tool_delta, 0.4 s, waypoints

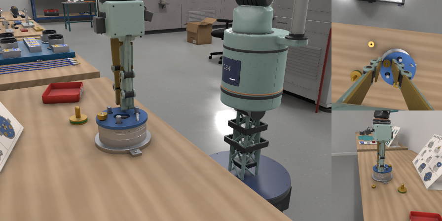R -109 282 794, 0 100 0, 43 0 -90, 33. Camera 1231, 0 37 93, 100 1 0

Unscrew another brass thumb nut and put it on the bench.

R500500500500500548499
